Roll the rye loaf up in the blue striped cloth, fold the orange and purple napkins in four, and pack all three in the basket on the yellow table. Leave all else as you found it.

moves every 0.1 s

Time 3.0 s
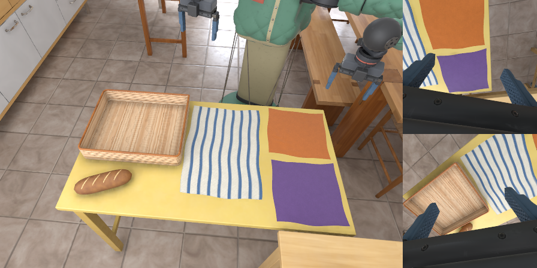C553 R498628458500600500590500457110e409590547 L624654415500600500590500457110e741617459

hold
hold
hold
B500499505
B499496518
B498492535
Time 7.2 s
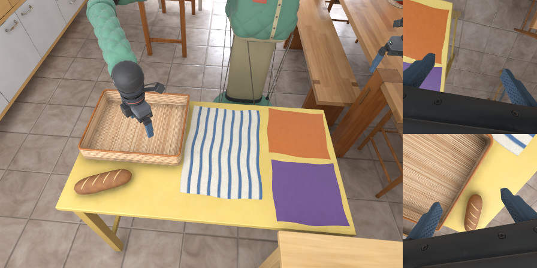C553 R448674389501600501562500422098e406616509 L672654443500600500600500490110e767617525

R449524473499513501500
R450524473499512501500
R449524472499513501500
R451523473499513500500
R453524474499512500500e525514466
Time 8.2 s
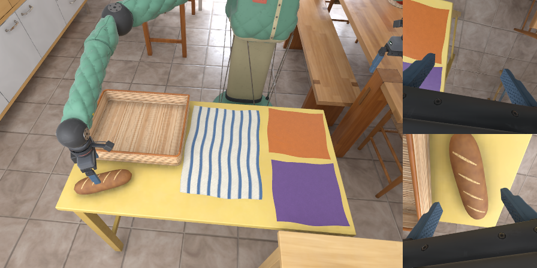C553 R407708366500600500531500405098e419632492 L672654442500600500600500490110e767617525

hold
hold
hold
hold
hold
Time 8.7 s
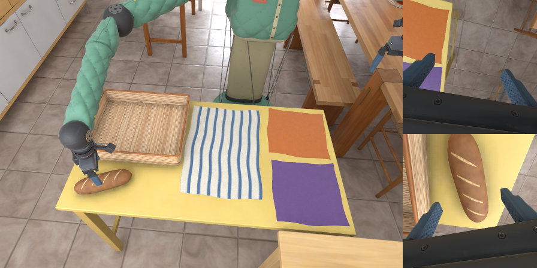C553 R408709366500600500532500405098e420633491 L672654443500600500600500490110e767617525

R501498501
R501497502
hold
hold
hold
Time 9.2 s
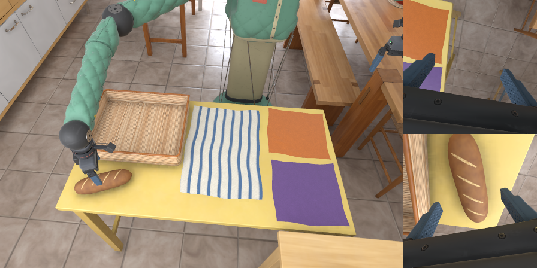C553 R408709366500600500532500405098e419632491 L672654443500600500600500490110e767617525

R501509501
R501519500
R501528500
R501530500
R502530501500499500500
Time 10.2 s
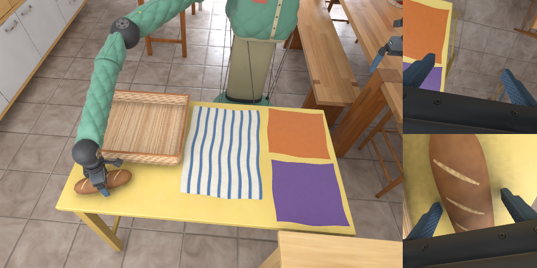C553 R409732365500600500532500405098e424644488 L672654443500600500600500490110e767617525

hold
hold
hold
hold
R500499501500500500460
R500499501500500500460
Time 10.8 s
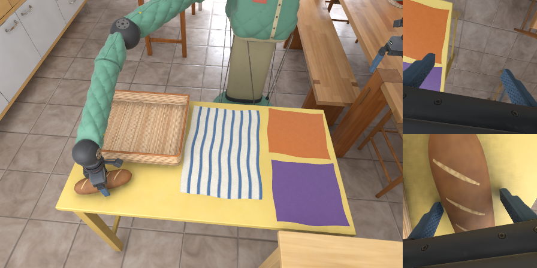C553 R409732365500600500532500405084e425644488 L672654443500600500600500490110e767617525

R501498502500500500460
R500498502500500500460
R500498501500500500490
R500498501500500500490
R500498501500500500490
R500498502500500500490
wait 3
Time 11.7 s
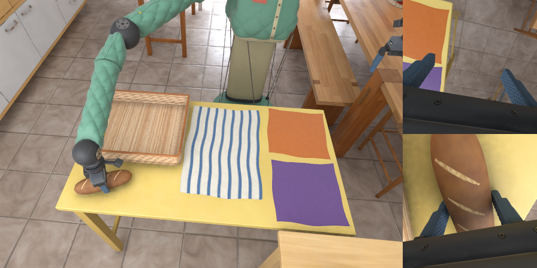C553 R409732365500600500532500405068e425644488 L672654443500600500600500490110e767617525

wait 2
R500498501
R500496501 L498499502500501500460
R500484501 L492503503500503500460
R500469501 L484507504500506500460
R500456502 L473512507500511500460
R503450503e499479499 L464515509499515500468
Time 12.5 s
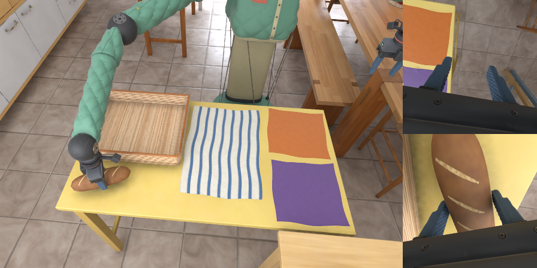C553 R409721365500600500532500405071e422639490 L665657444500600500598500481048e765617520

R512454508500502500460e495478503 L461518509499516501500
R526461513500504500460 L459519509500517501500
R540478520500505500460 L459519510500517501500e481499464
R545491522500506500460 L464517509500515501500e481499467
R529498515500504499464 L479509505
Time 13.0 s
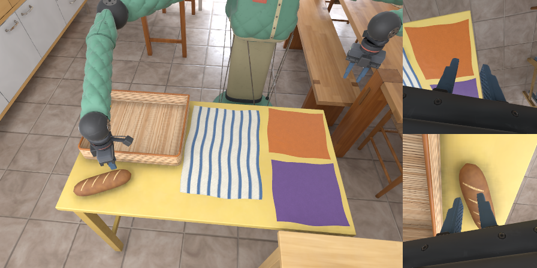C553 R422706372499600499527500404025e413628498 L646667448499600500589501455037e758617505

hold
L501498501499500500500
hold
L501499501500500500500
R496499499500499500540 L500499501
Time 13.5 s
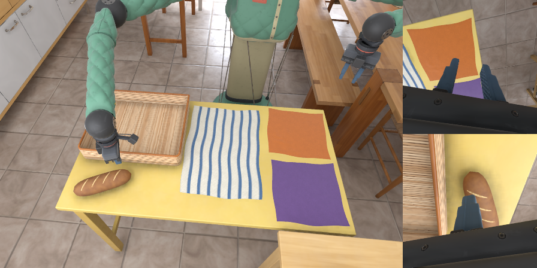C553 R426706374500600500524499403000e413628499 L643668448499600499587500451037e757617504

R489501495500498500540
R483504492500497500540
R479505490500496501540
R476505489500495501540
R476505488500495500540
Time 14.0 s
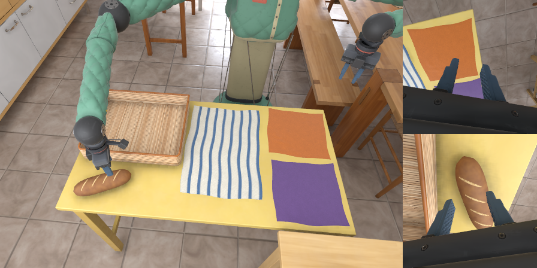C553 R418708370500600500530500404053e417631495 L643668448499600500587500451037e757617504

R478505489500495500534
R482504491499496501500
R487502494499497501500
R494499499
R499498501
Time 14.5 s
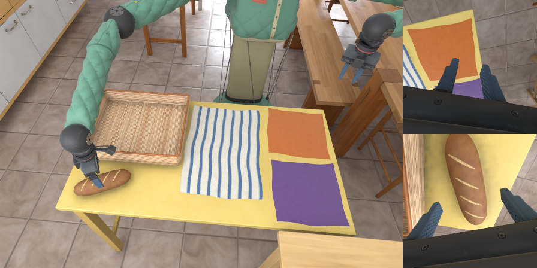C553 R408711364500600500537500407098e421633490 L643668448499600500587500451037e757617504

hold
hold
R501508501
R501518501
R501526502
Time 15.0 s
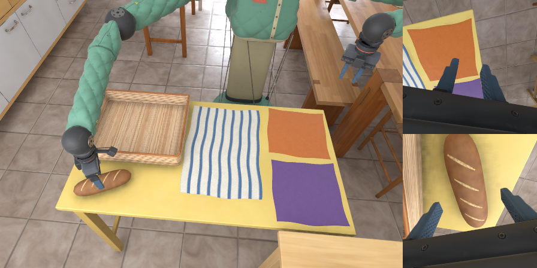C553 R408715364500600500537500407098e422635489 L643668448499600500587500451037e757617504

R500527502
R500527502
R500524501
R500521501
R501517502
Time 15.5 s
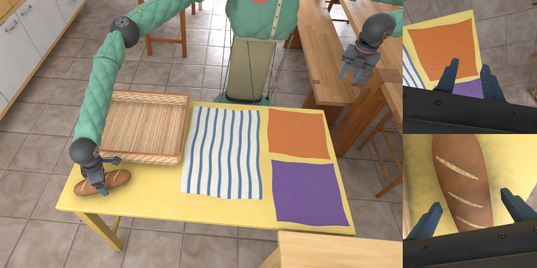C553 R408728364500600500536500407098e425643487 L643668448499600500587500451037e757617504

R501509502
hold
R500498501
hold
R500498501500500500460
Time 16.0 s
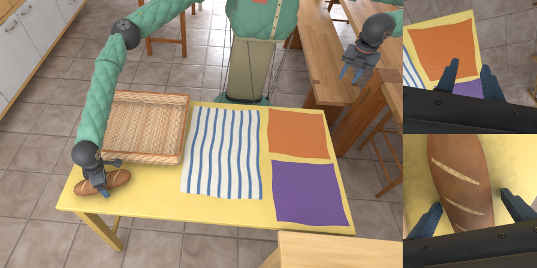C553 R408732364500600500537500407098e426644487 L643668448499600500587500451037e757617504

R501498501500500500460
R501498502500500500460
R501498502500500500460
R500498502500500500490
R500498501500500500490
R500498501500500500490
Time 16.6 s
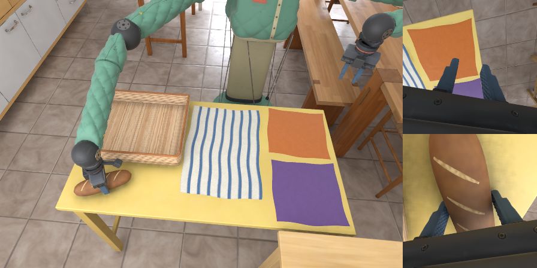C553 R408732364500600500537500407069e426644487 L643668448499600500587500451037e757617504

R501498501500500500490
R501498502
hold
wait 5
R500497502
hold
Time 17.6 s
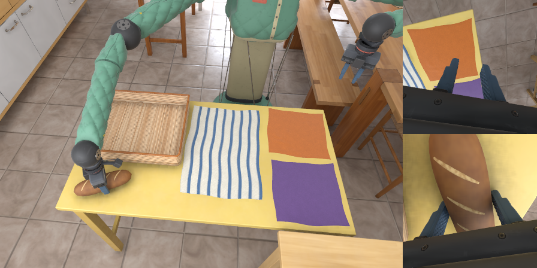C553 R408732364500600500537500407068e426644487 L643668448499600500587500451037e757617504

hold
hold
R501489501 L497501502500502500500
R501481501 L492503503500504500500
R500474502 L486506504500506500500
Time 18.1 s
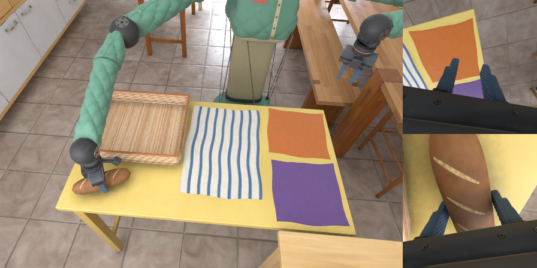C553 R408728364500600500537500407068e425642487 L640669448499600500585500448037e756617502

R501471502 L482508505499507500500
R501464501 L478510506499509500500
R502460502e504483493 L475511507500510501500
R507460505500501500500e500483499 L474512507500511501500
R516463508500502500500e497487503 L475512507500511500500
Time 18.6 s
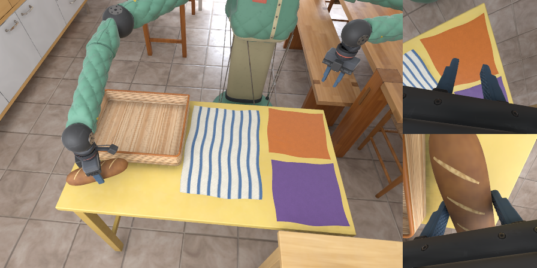C553 R409711365500600500536500407068e420633491 L629675451499600499576501435037e749618492

R529474515500504500500e493490507 L474512507499511500500e478502473
R540485520500506500500 L474511506499511501500
R548492524500506500500 L474511506500511501500
R551496525500507499500 L474513507500511501500
R550498524501507499500 L475512506500511501500
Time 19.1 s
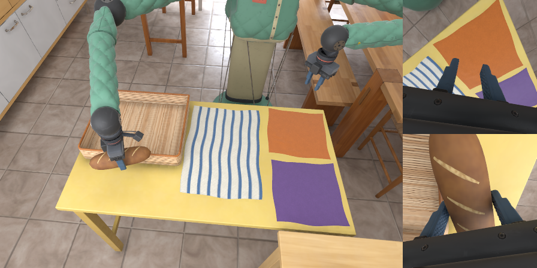C553 R429704376499600499526499404068e412627501 L614682454498600499561500421037e739620479

R551498524501507499500 L474512506500511500500
R551498524500507500500 L474513506500511500500
R550498524500507500500e501498498 L474513507499511501500
R550498524500507499500 L475511507499511501500e475506479
R551497525500507499500 L474512507500511501500e471506478
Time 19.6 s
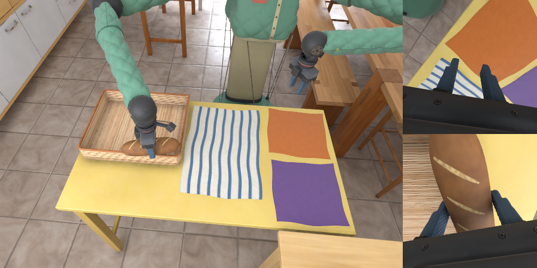C553 R455704388500600499514499401068e408625505 L600689456498600499543500410037e726623467

R550498525500507500500 L474512506500511500500
R551498525501507500500 L474513507500511500500
R550498524501507500500 L475512507499511501500
R551498524500507500500 L474512507499511501500
R550498524500506500500 L475512506500511501500
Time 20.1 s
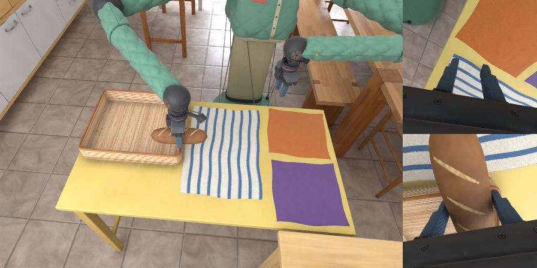C553 R484704403499600500499499400068e409625504 L584697459497600499522500403037e712627457

R551499525500506499500e511502484 L474512506500511501500e470509484
R549503524500506499500e514501483 L474512507500511500500e471508484
R548506523500505500500e514505481 L474511507499511500500e471509485
R544511522500503500500e514510480 L475512506499511501500e472511488
R543514521e517511480 L475513506500511501500e472509488
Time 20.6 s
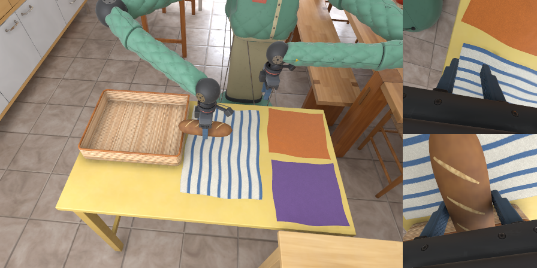C553 R506708414500600500491499400068e414626497 L571704461497600500504500400037e697631449

R542518520500501500500e518513479 L477516507500510500500e473512489
R540521519e519514478 L481519505499508500500e476516492
R534522517 L488523503500506501500e485517496
R528523515 L493526503500503501500
R518523509 L498523501
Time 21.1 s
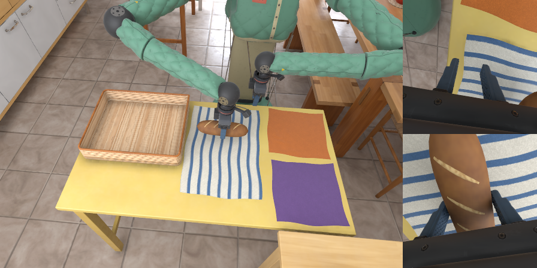C553 R526722424499600500490500400068e422632489 L562717463497600500490500400037e686638445

R509524505 L500520502
R503523502 L501515501
R501521501 L501510501
R500511501 L501504501
L501501501
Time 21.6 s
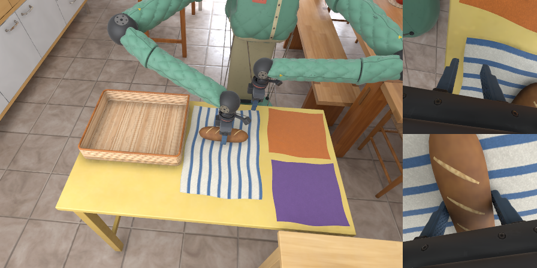C553 R527732424500600500490500400068e424639487 L562723463496600500491500400037e686642445

R501497501500500500500
hold
hold
hold
R501498500 L501498501
L501497502
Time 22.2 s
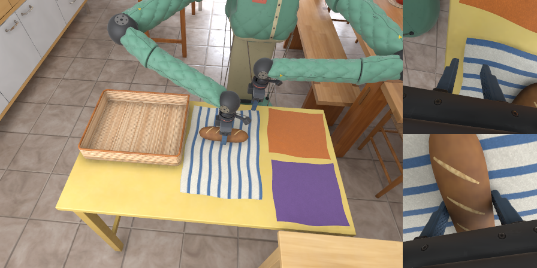C553 R527732424500600500490500400068e424639487 L562723463496600500491500400037e686643445

hold
R501498501
hold
hold
R501499501500500500527
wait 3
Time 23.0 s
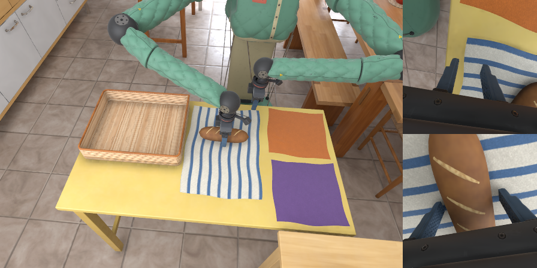C553 R527732424500600500490500400095e424639487 L562723464496600500491500400037e686642445

hold
hold
R501491501
R501478501
R500464502e498483500
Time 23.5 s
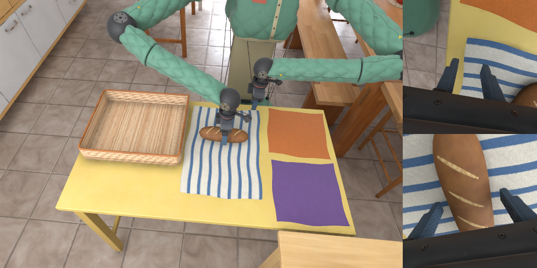C553 R527728424500600500490500400095e424637487 L562723464496600500491500400037e686642445

R498455504
R490458514
R478472530500500499500
R468488542
R463495547500500499500
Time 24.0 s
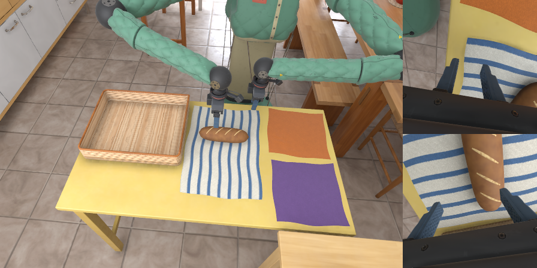C553 R516712438501600499490499400095e412629500 L562723464496600500491500400037e686643445

R464499548500500499500e467499548
R464500548500500499500e469498551
R470504547501500499500 L502499500
R481511545
R491519539
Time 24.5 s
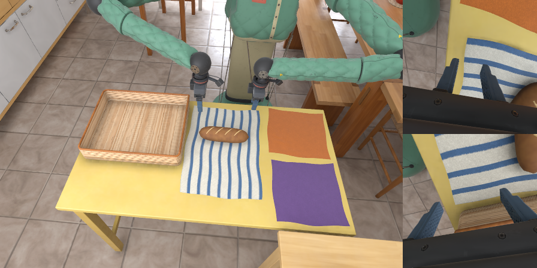C553 R501716462503600499490500400095e396630526 L562723464496600500491499400037e686643445

R498519530500500500500
R501515520
R502506509
hold
hold
hold
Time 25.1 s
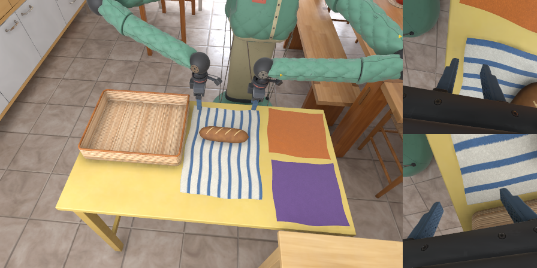C553 R500721468503600499490500400095e394633531 L562723463496600500491500400037e686643445

R501505500500500500460 L501505501
R500511500500500500460 L501512500
R500515500500500500460 L501517500
R500515500500500500467e504503492 L501516500
R501516500e504503491 L501514501
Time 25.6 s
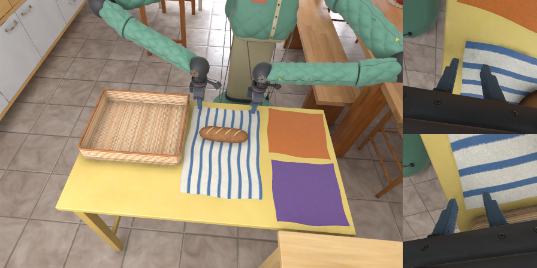C553 R500727468503600500490500400037e395635530 L562730463496600500491500400037e686647446

R501515500e503506493 L501510501
R501512501 L501507500
R500509501 L500506500
R500504501
R501501501
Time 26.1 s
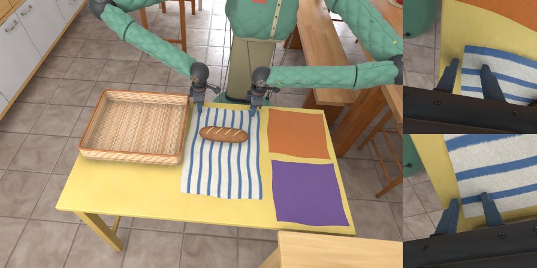C553 R500733468504600499490500400037e396637529 L562734463496600500491499400037e685649446

hold
hold
R501501499500500500463 L501500499500500500463
R500501497 L501500497
R500501496 L500500496
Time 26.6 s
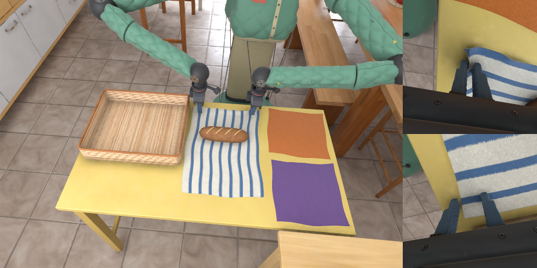C553 R500733467503600499490499400037e396637528 L562734462497600499491499400003e685649446

R500500496 L500500497
R500500496501500500500 L501501497e498498499
R500501496 L501501496
R500501496 L501500495
R500500497 L501500496
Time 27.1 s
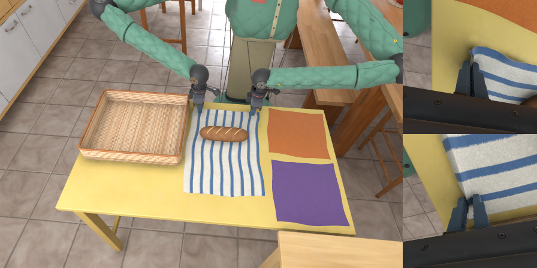C553 R499733464503600499490499400012e396637527 L562734460497600500490499400002e685648446

R501499499 L501499498
R501496500 L501496499500500500500
R501493500 L501492500
R501490501 L501490501
R501492501 L501492502
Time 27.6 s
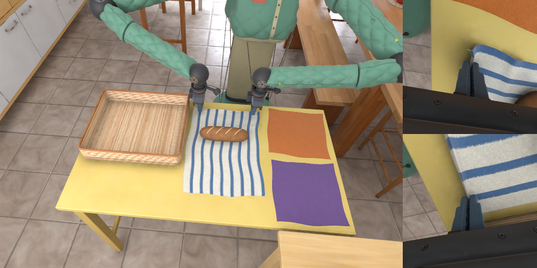C553 R499731464504600500490500400003e396636527 L562731459497600500490499400002e685646445

hold
R501498501
hold
R500496500 L501497499
R500487494 L500487493
R499476486 L499474485501500500500
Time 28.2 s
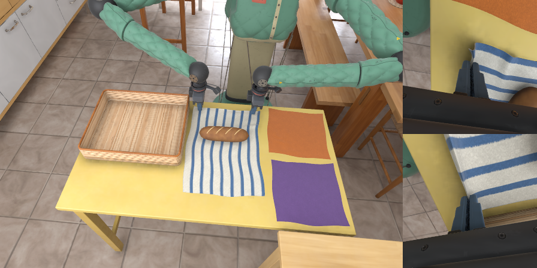C553 R499727462504600500490500400003e396635527 L562727457496600500490500400002e686645445

R498467477503500500500 L498465476503500500500
R498463470506500500500e508485480 L497462469505500499500
R497465464508500499500e512484473 L497465463508500499500
R496471460510500499500 L496470459510500499500e492488496
R496481457512500499500 L496481455513500499500
